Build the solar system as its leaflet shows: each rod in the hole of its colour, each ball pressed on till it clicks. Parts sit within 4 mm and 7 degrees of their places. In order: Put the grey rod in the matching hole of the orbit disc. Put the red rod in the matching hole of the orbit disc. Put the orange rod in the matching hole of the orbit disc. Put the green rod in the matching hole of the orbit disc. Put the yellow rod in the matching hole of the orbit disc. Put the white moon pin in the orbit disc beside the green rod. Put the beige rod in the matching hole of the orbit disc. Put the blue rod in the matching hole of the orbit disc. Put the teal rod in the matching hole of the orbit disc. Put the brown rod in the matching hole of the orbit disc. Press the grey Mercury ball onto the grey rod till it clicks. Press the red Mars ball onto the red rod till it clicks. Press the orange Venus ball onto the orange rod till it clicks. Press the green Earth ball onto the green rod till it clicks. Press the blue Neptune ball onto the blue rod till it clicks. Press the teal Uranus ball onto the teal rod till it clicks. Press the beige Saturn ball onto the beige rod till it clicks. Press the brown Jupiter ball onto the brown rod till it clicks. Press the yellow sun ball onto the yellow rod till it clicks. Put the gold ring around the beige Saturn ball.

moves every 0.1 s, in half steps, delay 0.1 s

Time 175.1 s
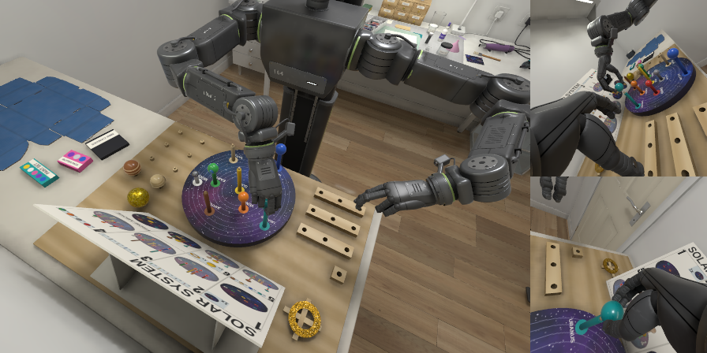C552 R508621327500600500527500404027t513519604i517558605m504558606r492534555l482533550e451584405 L568618323467595500595533500074t513504604i520418605m505417605r491466556l482467549e647581380

hold
R497498505
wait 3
R497506501
R498514499
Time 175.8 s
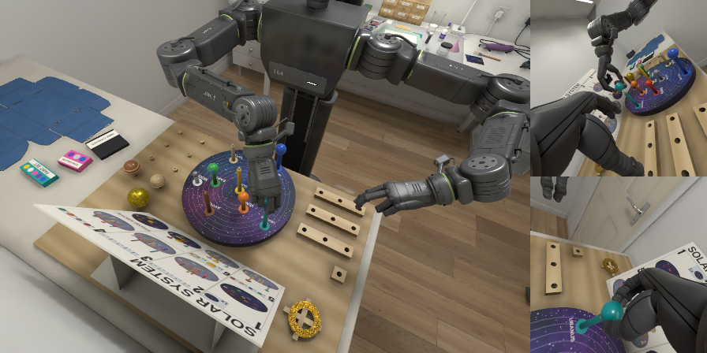C552 R508621327500600500527500404027t513519604i518558605m504558606r492534555l482533550e450584405 L568618323467595500595533500074t513504604i520418605m505417605r491466556l482467549e647581380

R499516502
R499514502
R500512504
R499510502
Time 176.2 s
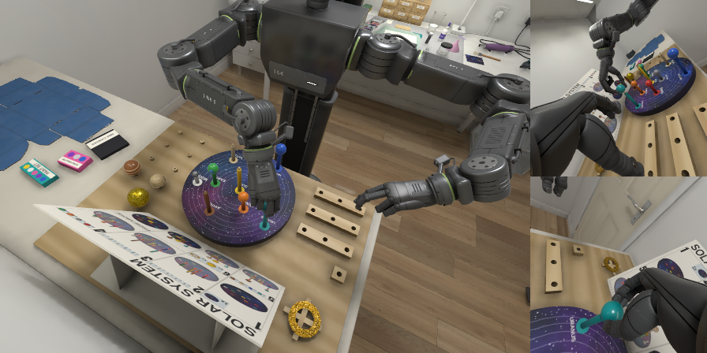C552 R508624326500600500527500404027t513519604i518558605m504558606r492534555l482533550e450585405 L568618323467595500595533500074t513504604i520418605m505417605r491466556l482467549e647581380

hold
R499502502
hold
hold
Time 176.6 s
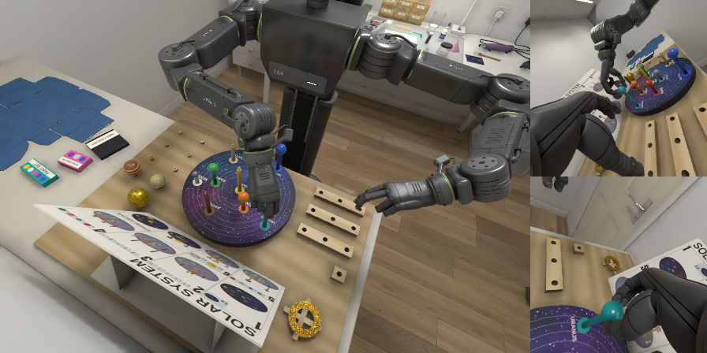C552 R508625326500600500527500404027t513519604i518558605m504558606r492534555l482533550e450586405 L568618323467595500595533500074t513504604i520418605m505417605r491466556l482467549e647581380

hold
Rt500506499i502498500m501497499
Rt501517496i501493498m501492497r500500498l501500499
Rt503527491i500487496m501487495l501500498
Rt503531488i499485495m500485493r500500497
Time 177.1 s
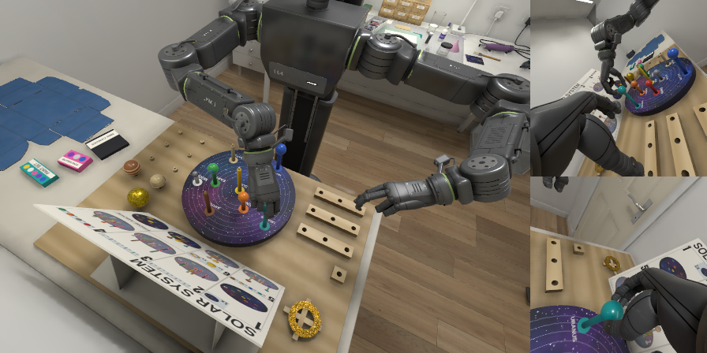C552 R508625326500600500527500404026t513519604i519557605m505557605r492534554l482533549e450586405 L568618323467595500595533500074t513504604i520418605m505417605r491466556l482467549e647581380

R500502504l500500498
R500506504t503530489m499484494r500500498l500500498
R498512504r500500498
R499518502r500500498l500500498
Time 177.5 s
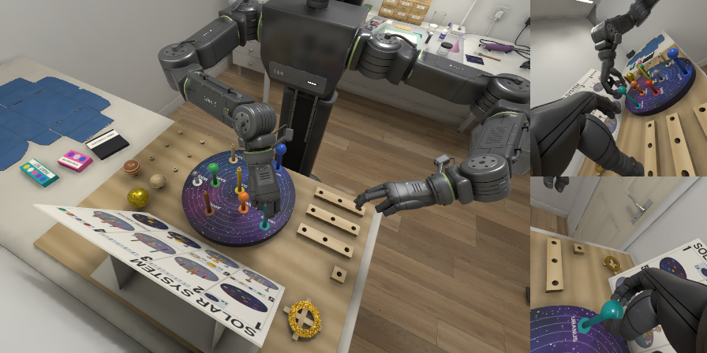C552 R508625327500600500527500404024t513520604i520557605m505557605r492534552l482533547e450586405 L568618323467595500595533499074t513504604i520418605m505417605r491466556l482467549e647581380

R497524501
Rt504529489m500485494r499500498l500501498
R496522503
hold
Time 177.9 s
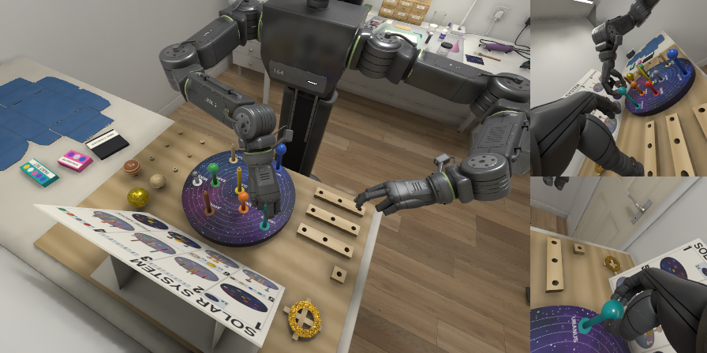C552 R508626327500600499527499404025t513520604i520557605m505557605r492534549l482534544e451587405 L568618324467594500594533499074t513504604i520418605m505417605r491466556l482467549e647581380

Rt503530489r500501499l500501499
hold
R497518501
R499508502
R498500504r500501499l500500499
R498498504
hold
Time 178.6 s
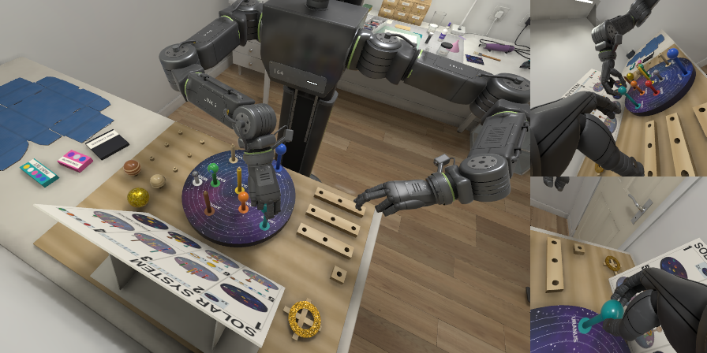C552 R508626327500600500527500404024t513520604i520557605m505557605r492535548l482535543e451587405 L568618323467595500595533500074t513504604i520418605m505417605r491466556l482467549e647581380

hold
hold
Rt501516496i499493498m500492497
Rt500499500i500499500m500499500
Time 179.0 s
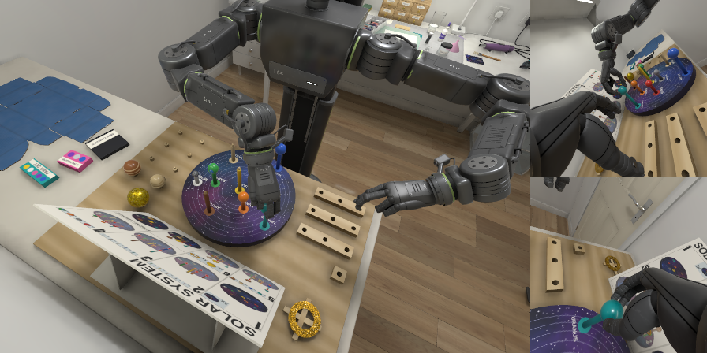C552 R508626327500600500527500404024t513520604i520557605m505557605r492535547l482535543e450587405 L568618323467595500595533500074t513504604i520418605m505417605r491466556l482467549e647581380

R499500502i500501500m500501500
Rt500499500i500502500m500502500
Rt500499500i500503500m500503500
Rt500498500i500503500m500503500
Rt500492500i500508500m500508500r500499503l500499503
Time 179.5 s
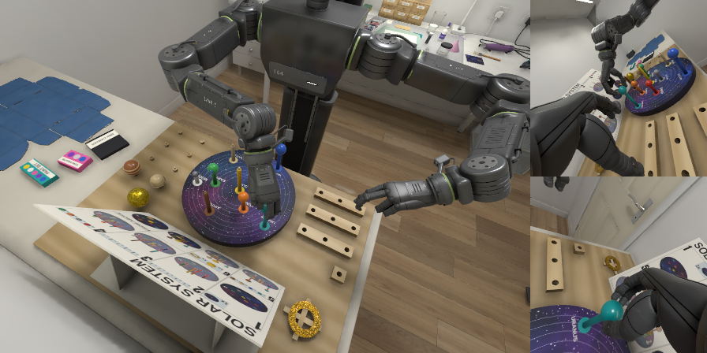C552 R508626326500600500527500404030t513517605i520559605m505560605r492535547l482535543e450587405 L568618323467595500595533500074t513504604i520418605m505417605r491466556l482467549e647581380

Rt500489500i500513500m500512500
Ri500510500r500498504l501499505
Rt500495500r500499505l500500503
Rt500499500
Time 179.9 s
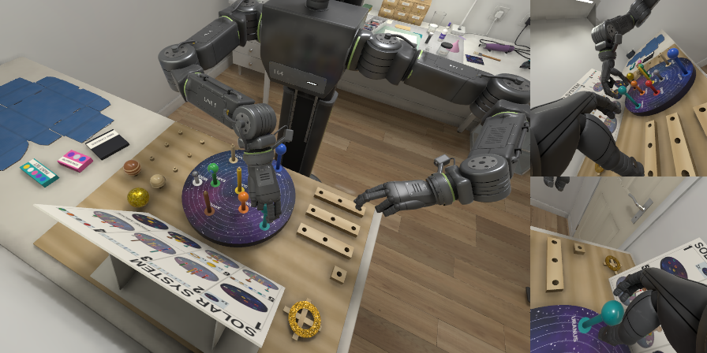C552 R508626327500600500527500404051t513508605i520571605m505571606r492534551l482534546e450587405 L568618323467595500595533499074t513504604i520418605m505417605r491466556l482467549e647581380

Rl500500501
Rl500500501
Rr500501501l501499502
R498486504
R498464504r500500501e502474496
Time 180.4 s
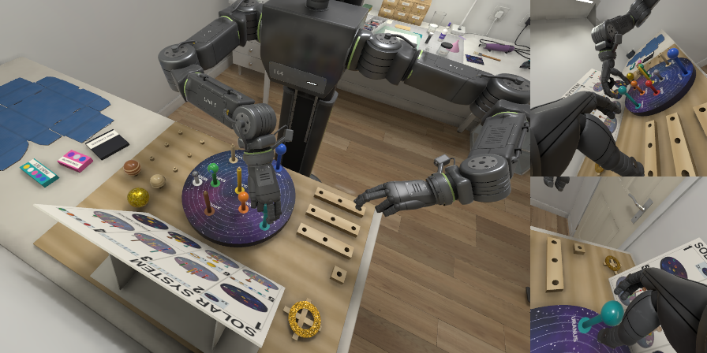C552 R508626326500600500527500404053t513507605i520572605m505572605r492533555l482534549e450587405 L568618323467595500595533500074t513504604i520418605m505417605r491466556l482467549e647581380

R493438505
R481418510
R458426521
R425458535500498500500
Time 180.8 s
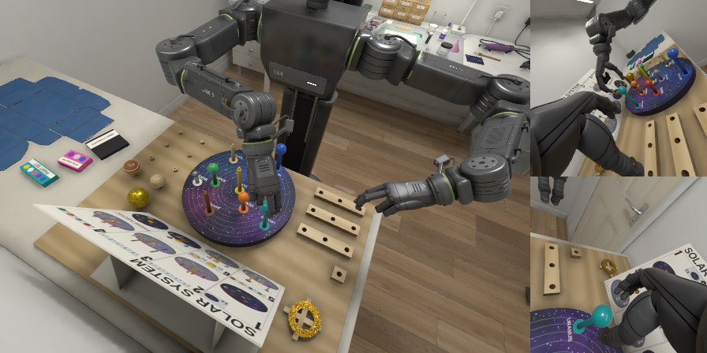C552 R507617327500600500527500404053t513507605i520572605m505572605r492534556l482533550e450582405 L568618323467595500595533500074t513504604i520418605m505417605r491466556l482467549e647581380

R399492546
R385514552502496501500
R382522553502496501500e423518573
R383526551502496501500e427514579
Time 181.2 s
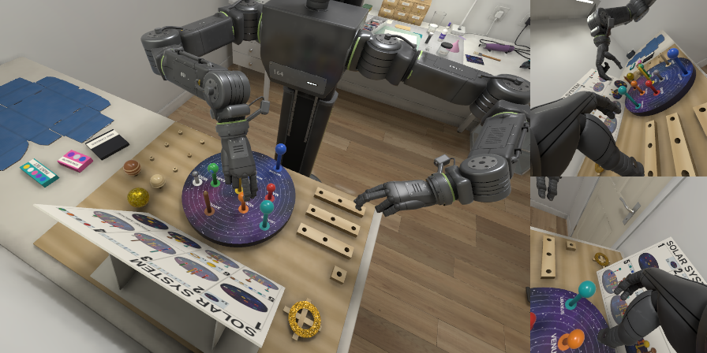C552 R492613333500600499528499404053t513507605i520572605m505572605r492534556l482533550e438581414 L568618323467594500594533499074t513504604i520418605m505417605r491466556l482467549e647581380

R385528552 Le497500496
R385528552501496498500
R385524552
R382526553
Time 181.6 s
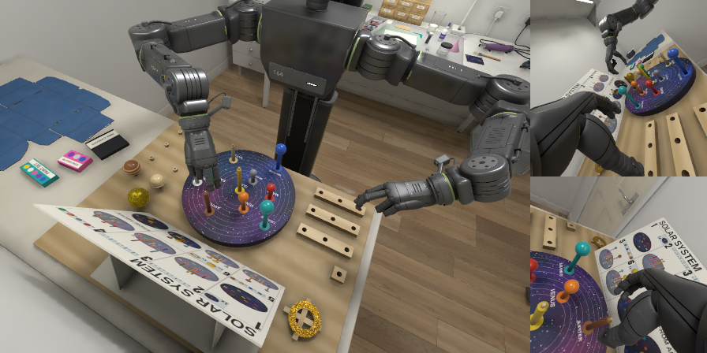C552 R472617342500600500530500405053t513507605i520572605m505572605r492534556l482533550e426583428 L568618323467594500594533500074t513504604i520418605m505417605r491466556l482467549e647581380

R382526553502498501500
R385526552502496501500
R385526551
R387532552
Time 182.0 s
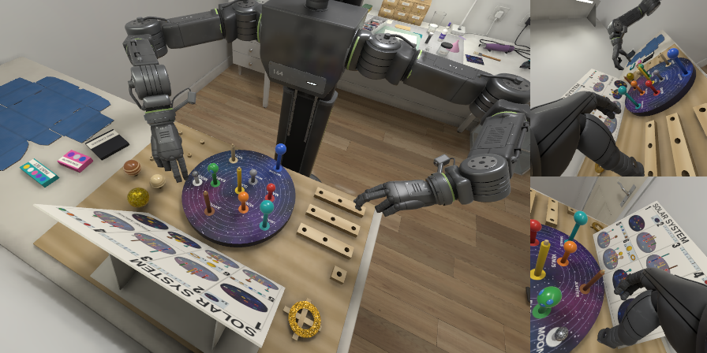C552 R451622351500600500532500405053t513507605i520572605m505572605r492534556l482533550e418587443 L568618323467594500594533499074t513504604i520418605m505417605r491466556l482467549e647581380

R399544546500498500500
R417564538
R443576527502498501500
R469576516
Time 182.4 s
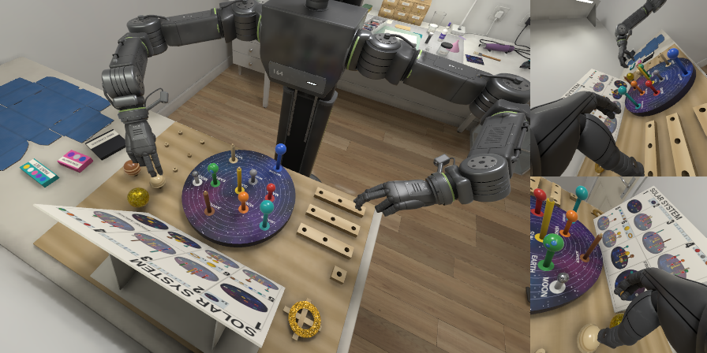C552 R433630359500600500534500406053t513507605i520572605m505572605r492534556l482533550e415590454 L568618323467595500595533499074t513504604i520418605m505417605r491466556l482467549e647581380

R487558507
R498532504
hold
R501502503
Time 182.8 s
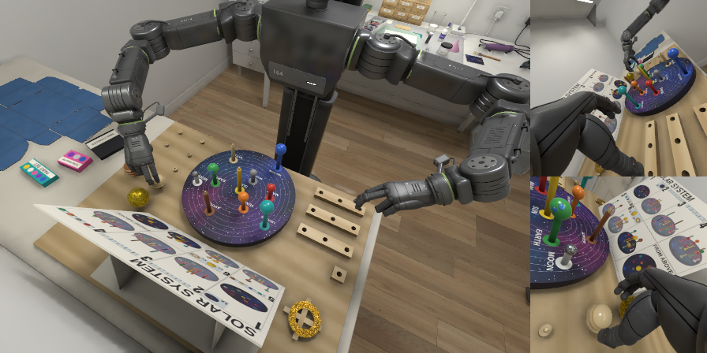C552 R429641360500600501534501406053t513507605i520572605m505572605r492534556l482533550e415594455 L568618323467595500595533500074t513504604i520418605m505417605r491466556l482467549e647581380

hold
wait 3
R502498501
hold
hold
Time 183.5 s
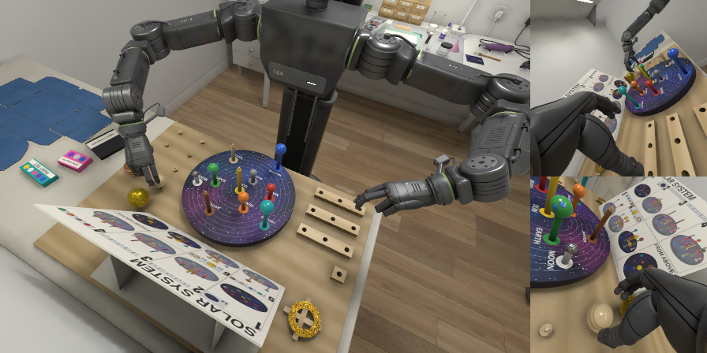C552 R429641360500600501534501406053t513507605i520572605m505572605r492534556l482533550e415594455 L568618323467595500595533499074t513504604i520418605m505417605r491466556l482467549e647581380

hold
R501516503e501500498
R503534504
R503542504
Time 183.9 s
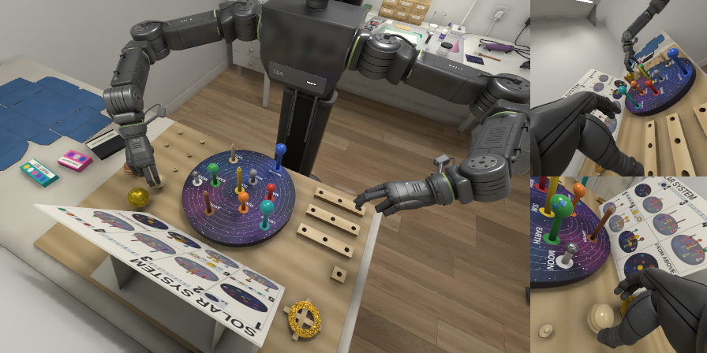C552 R429642360500600501534501406053t513507605i520572605m505572605r492534556l482533550e416594455 L568618323467595500595533499074t513504604i520418605m505417605r491466556l482467549e647581380

R501538503
hold
R501510503
hold
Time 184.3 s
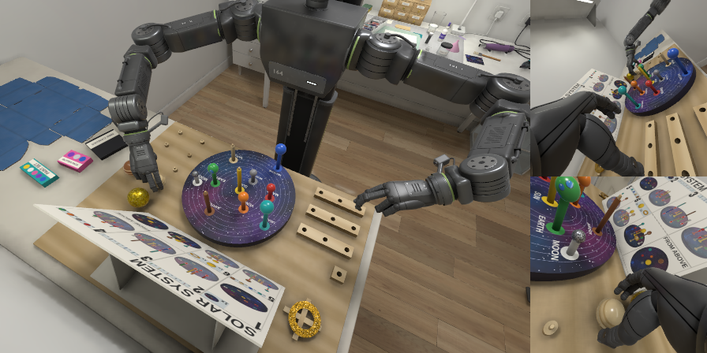C552 R429648360500600501534501406053t513507605i520572605m505572605r492534556l482533550e416596455 L568618323467595500595533499074t513504604i520418605m505417605r491466556l482467549e647581380

hold
hold
Rt501512500i498495500m498495500
hold
Ri498495500m499495500
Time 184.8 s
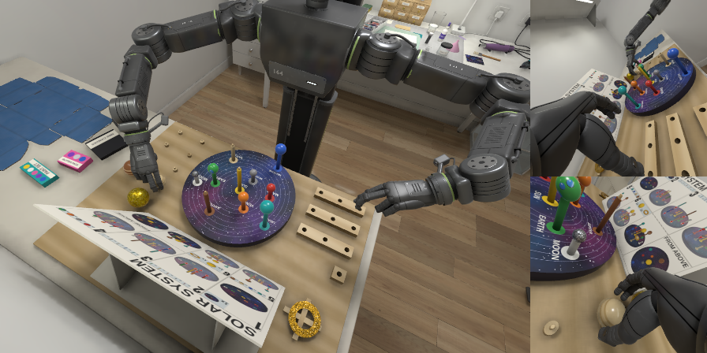C552 R430649360500600501534501406045t513512605i519570605m504570606r492534556l482533550e416597455 L568618323467595500595533500074t513504604i520418605m505417605r491466556l482467549e647581380

Ri499496500m500495500
Rt500503500i500496500m500495500
Rt500504499i500496500m500495500
Ri500496500m500495499
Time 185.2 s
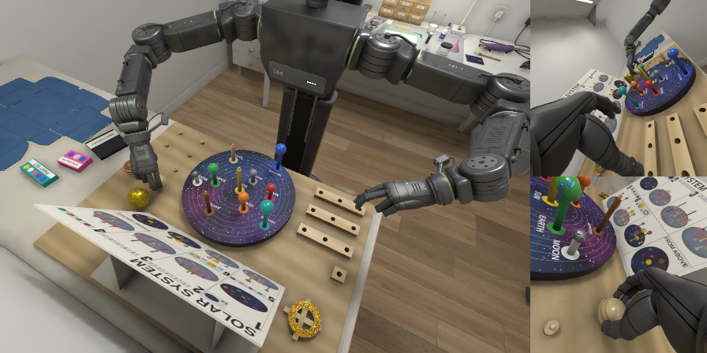C552 R429648360500600501534501406035t514517605i518564605m503564606r492534556l482533550e416597455 L568618323467595500595533499074t513504604i520418605m505417605r491466556l482467549e647581380

Ri500496500m500495499
Rt500504499i499496500m500495499
Rt500506499i499496500m500495499
Rt500508499i499496500m501495499
